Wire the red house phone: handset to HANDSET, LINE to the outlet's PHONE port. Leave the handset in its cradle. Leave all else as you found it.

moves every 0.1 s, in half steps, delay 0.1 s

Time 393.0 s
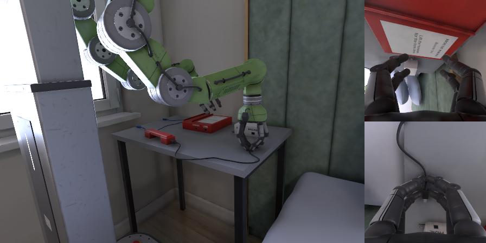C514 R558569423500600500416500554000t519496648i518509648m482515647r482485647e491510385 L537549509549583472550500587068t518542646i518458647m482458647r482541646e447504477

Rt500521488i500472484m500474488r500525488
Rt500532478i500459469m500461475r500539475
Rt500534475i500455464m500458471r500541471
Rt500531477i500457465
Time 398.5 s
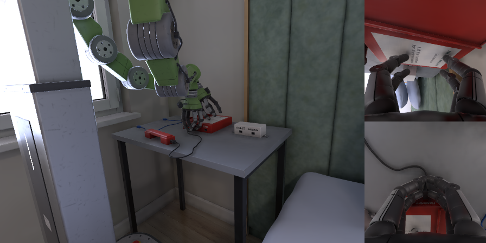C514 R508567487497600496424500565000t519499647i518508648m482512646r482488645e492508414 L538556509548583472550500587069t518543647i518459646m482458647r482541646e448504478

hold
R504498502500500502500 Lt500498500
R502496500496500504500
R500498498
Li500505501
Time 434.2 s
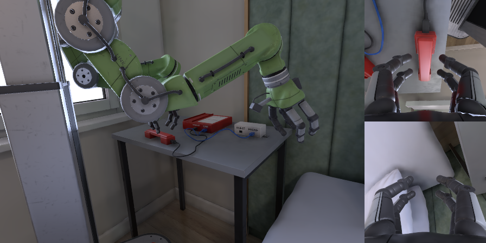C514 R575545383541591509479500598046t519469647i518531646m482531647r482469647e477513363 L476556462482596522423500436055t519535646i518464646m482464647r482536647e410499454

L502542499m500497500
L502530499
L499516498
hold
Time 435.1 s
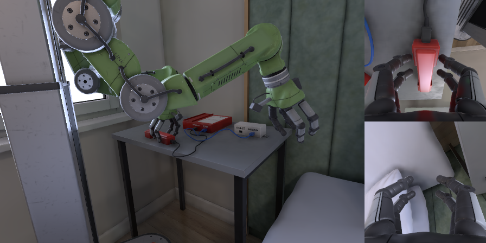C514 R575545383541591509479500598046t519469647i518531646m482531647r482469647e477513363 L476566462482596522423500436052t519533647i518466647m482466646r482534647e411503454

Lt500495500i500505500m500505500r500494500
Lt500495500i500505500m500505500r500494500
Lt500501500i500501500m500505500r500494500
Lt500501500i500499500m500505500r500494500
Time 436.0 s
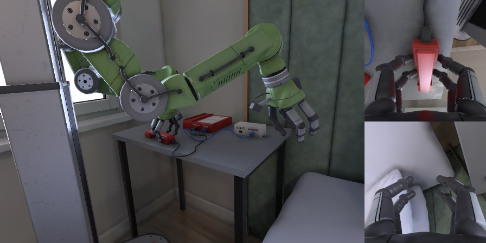C514 R575545383541591509479500598046t519469647i518531646m482531647r482469647e477513363 L476566462482596522423500436045t519530647i518469647m482476647r482523648e411503454

Lt500467485i500546476m500544474r500455473
Li500545477
hold
Lr500457474
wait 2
L498486501
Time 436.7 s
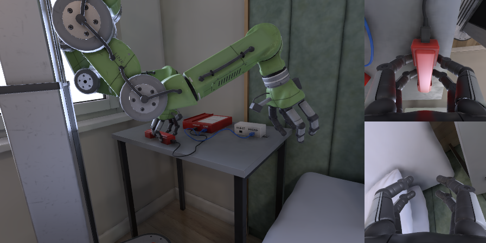C514 R575545383541591509479500598046t519469647i518531646m482531647r482469647e477513363 L476566462482596522423500436039t519527646i518472646m482478646r482521646e411504454

L498472501
L500454500
L501440502
L512428509500506500500
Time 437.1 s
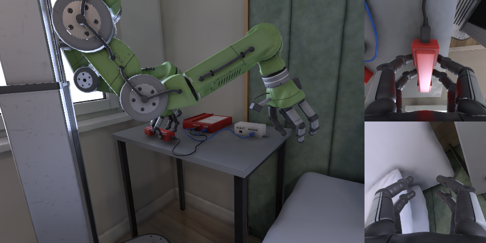C514 R575545383541591509479500598046t519469647i518531646m482531647r482469647e477513363 L476561462482596522423500436039t519527646i518472646m482478646r482521646e411502454

L528426523500516500500
L551446542498528501500
L569470559498538501500
L581486568500544500500
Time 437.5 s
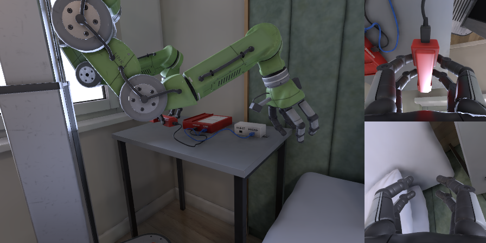C514 R574545383542591509479500598046t519469647i518531646m482531647r482469647e477513363 L482548466485596523417500445039t519527646i518472646m482478646r482521646e415498452

L582494570502546499500
L581496572502550499500
L575498574503554498500
L567498576503560498500
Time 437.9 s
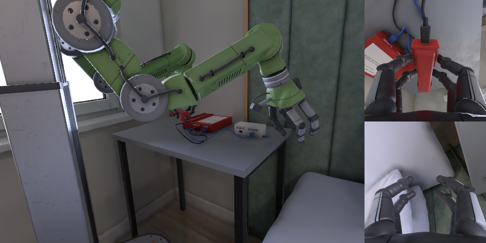C514 R575545383541591509479500598046t519469647i518531646m482531647r482469647e477513363 L499546481492596526403499475039t519527646i518472646m482478646r482521646e430505452

L555498579502564499500
L538500578502564499500
L521502574501564497500
L508504568501564497500
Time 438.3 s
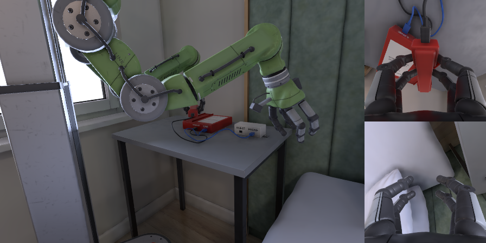C514 R575545383541591509479500598046t519469647i518531646m482531647r482469647e477513363 L510546495503596527401499512039t519527646i518472646m482478646r482521646e440510455

L499504564502562496500
L495508554505554497500
L496512544505542497500
L499520526503526498500
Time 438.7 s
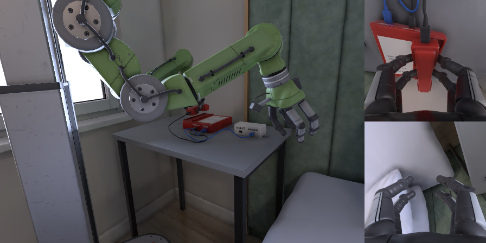C514 R575545384541591509479500598046t519469647i518531646m482531647r482469647e477513363 L512548510516596522418501557039t519527646i518472646m482478646r482521646e441513458

L499522510
L498514501502502499500
hold
L498498497502500499500
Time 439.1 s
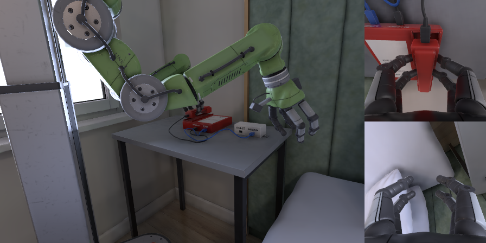C514 R575545384541591509479500598046t519469647i518531646m482531647r482469647e477513363 L513552514519596521425500567039t519527646i518472646m482478646r482521646e440514458

hold
L497500499
L497508499502502499500
L496514498
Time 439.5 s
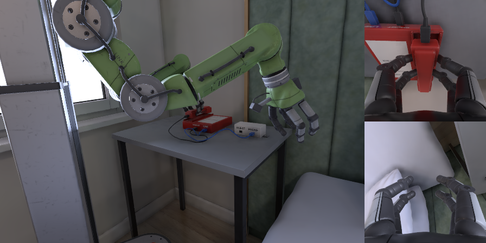C514 R575545384541591509479500598046t519469647i518531646m482531647r482469647e477513363 L513552514520596522425500567039t519527646i518472646m482478646r482521646e440514458

L496518498
L497516499
L497510499
hold
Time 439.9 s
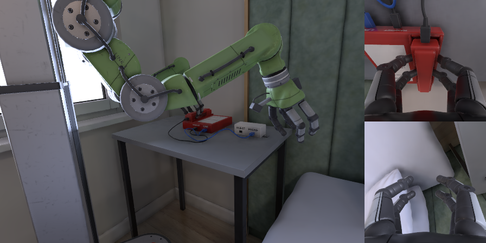C514 R575545384541591509479500598046t519469647i518531646m482531647r482469647e477513363 L512556514520595522426500567039t519527646i518472646m482478646r482521646e439515457

hold
L497506499t500477491i500535485m500534483r500466483
Lt500492498i500513497m500513496r500487496
Lt500501500i500500501m500500501r500500501
Lt500501500i500499501m500499500r500501500
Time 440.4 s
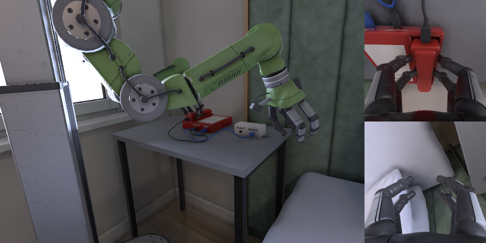C514 R575545383541591509479500598046t519469647i518531646m482531647r482469647e477513363 L512556514521595522426501567040t519527646i518472646m482478646r482522646e439515457

Lt500501500i500498501m500498500r500501500
Lt500500499i500497500m500498499r500501499
Lt500504500i500493501m500492500r500506499
Lt500507500i500490501m500490500r500512499
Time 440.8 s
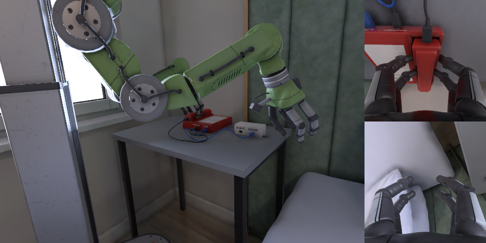C514 R575545383541591509479500598046t519469647i518531646m482531647r482469647e477513363 L512556514521595522426501567044t519531646i518471645m482475646r482525647e439515457

Li500488502r500511500
L499504498t500502500i500487501r500506500
L499502498t500501500i500486501m500495500r500504500
L499488498t500506500i500491500m500491500r500507500
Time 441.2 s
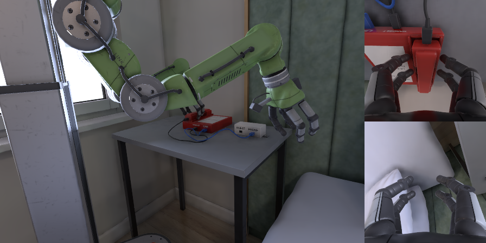C514 R575545384541591509479500598046t519469647i518531646m482531647r482469647e477513363 L512556514520595522426500567061t519537646i518460647m482466646r482535646e438515457

L499474498t500509500i500493500m500488500r500511500
L498456497i500498500r500509500
L499444491502504499500e509496506
L505440469502512496500
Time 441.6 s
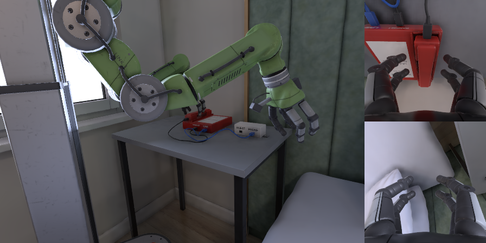C514 R575545383541591509479500598046t519469647i518531646m482531647r482469647e477513363 L512550513521595522426500567076t519545646i518453646m482455646r482545646e439514457

L510444447503518493500
L513452429505524492500
L515462421506530491500
L514472426508528490500
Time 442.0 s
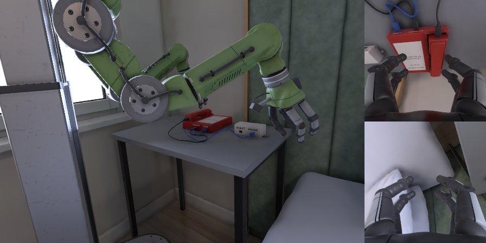C514 R575545383541591509479500598046t519469647i518531646m482531647r482469647e477513363 L515539502528593522436501577076t519546646i518454646m482454646r482546646e437514455

L511478437506522491500
L508484455504516495500
L506488471502512496500
L501494486
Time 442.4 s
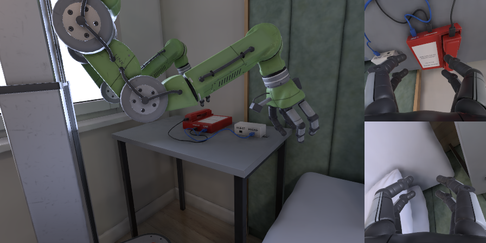C514 R575545383541591509479500598046t519469647i518531646m482531647r482469647e477513363 L517535490536591522449499586076t519546646i518454646m482454646r482546646e432514452

L499498494
hold
hold
hold
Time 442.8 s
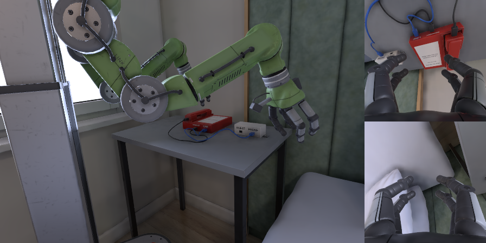C514 R575545384541591509479500598046t519469647i518531646m482531647r482469647e477513363 L518534489537590522450500587076t519546646i518454646m482454646r482546646e431514452

hold
hold
hold
hold
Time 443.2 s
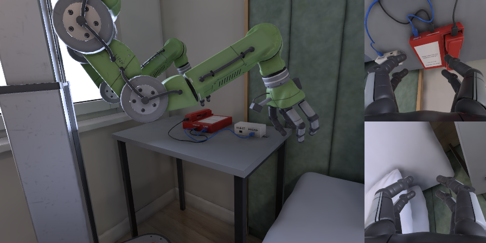C514 R575545383541591509479500598046t519469647i518531646m482531647r482469647e477513363 L518534489537590522450500587076t519546646i518454646m482454646r482546646e431514452

done
